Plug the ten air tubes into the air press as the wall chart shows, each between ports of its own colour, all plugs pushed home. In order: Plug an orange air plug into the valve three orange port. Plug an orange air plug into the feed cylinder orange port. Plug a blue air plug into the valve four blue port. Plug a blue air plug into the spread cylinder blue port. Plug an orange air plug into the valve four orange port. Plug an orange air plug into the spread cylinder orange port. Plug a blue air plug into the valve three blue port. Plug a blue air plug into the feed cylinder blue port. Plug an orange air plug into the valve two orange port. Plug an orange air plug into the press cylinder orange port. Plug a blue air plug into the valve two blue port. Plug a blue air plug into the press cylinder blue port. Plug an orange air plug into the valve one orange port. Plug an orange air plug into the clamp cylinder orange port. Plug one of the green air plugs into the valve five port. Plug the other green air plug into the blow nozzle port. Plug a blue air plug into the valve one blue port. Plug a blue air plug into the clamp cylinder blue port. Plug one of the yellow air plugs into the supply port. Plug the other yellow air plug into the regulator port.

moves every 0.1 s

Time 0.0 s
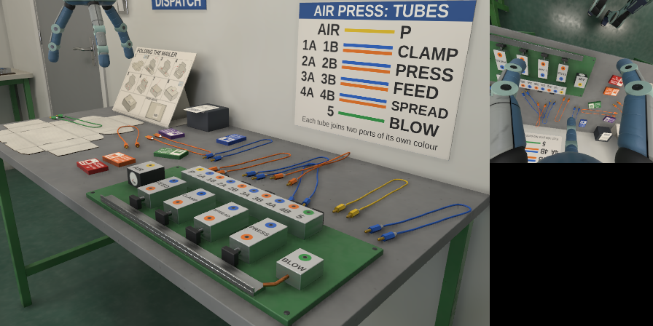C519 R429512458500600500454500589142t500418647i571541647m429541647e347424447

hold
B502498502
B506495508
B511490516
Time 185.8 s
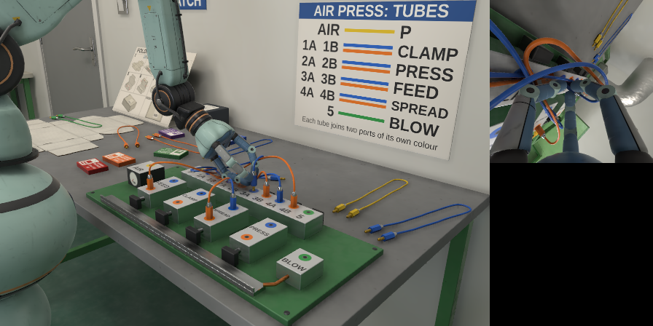C519 R502576467568562460548422461009t500483646i510502644m490503645e443453482

R500502499506500511500
R500502500506500510500
R500501500504500506500
hold
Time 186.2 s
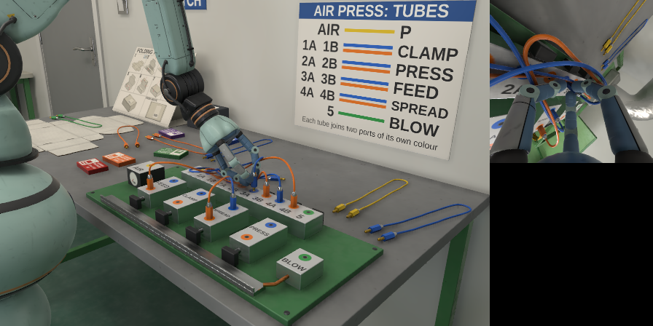C519 R502577467560573466558432456010t500483646i510504645m490505645e443449476

hold
hold
hold
hold
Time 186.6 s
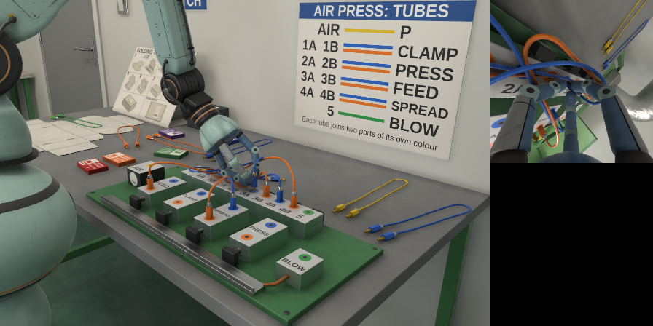C519 R502577467559573466558432456010t500483646i510504645m490505645e443448476

hold
hold
hold
R499504500
R499507500
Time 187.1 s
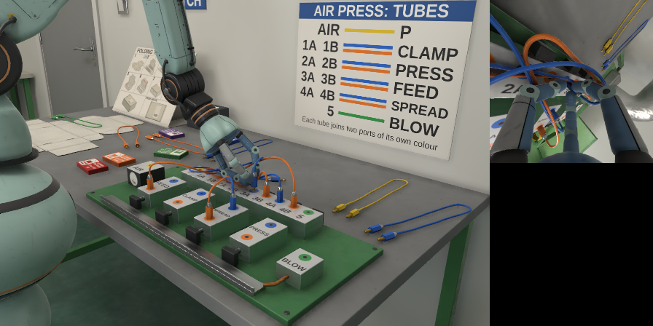C519 R502577467559573466558432455010t500483646i510504645m490505645e443449476

hold
hold
hold
R500501501t500497500i509506502m492505501
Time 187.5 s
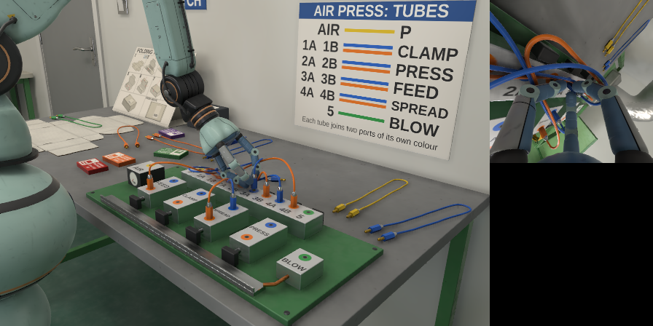C519 R502578467559573466558432456011t500483646i510505645m490506645e443449477

R499499501t500496500i510508502m490506501
R500498500i511508503m489507502
R500498500500500501500i509506502m494503501
R501496499501500503500t500498501i506504502m500500501
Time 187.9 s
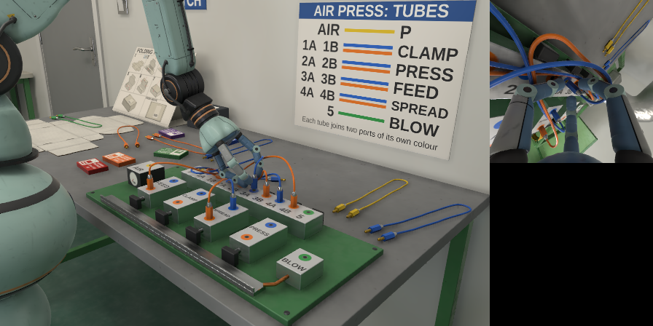C519 R502578467559573466559432456028t500480646i519511647m480512647e443449476

R502494498503500505500t500502499i497498499m505497498
R503494498503500506500t500508497i488493495m511494495
R503494498503501505500t500513494i481489491m516491491
R502496499502501503500t500511495m514492493
